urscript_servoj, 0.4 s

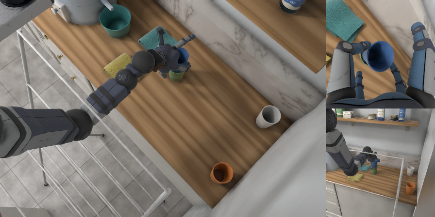R joints -1 18 85 -1 -60 90, 578 11 165, 68 2 -73, 2 -100 0, 67, tips 0 -41 147, 90 0 145, 0 42 147, -95 0 143. Torso joints 565. Base. Camera 142 -329 1150, 24 22 -94, 72 -69 2
servoj([-0.0150, 0.3178, 1.4836, -0.0123, -1.0472, 1.5792])
rq_move(142)
set_thumb([0.000, -0.041, 0.147])
set_index([0.090, 0.000, 0.145])
set_middle([0.000, 0.042, 0.147])
set_ring([-0.095, 0.000, 0.143])
set_torso([0.565])
set_base([0.000, 0.000, 0.0000])

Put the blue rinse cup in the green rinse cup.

servoj([-0.0154, 0.3104, 1.3873, -0.0099, -0.9436, 1.5766])
rq_move(166)
set_thumb([0.000, -0.032, 0.145])
set_middle([0.000, 0.028, 0.143])
set_ring([-0.095, 0.000, 0.144])
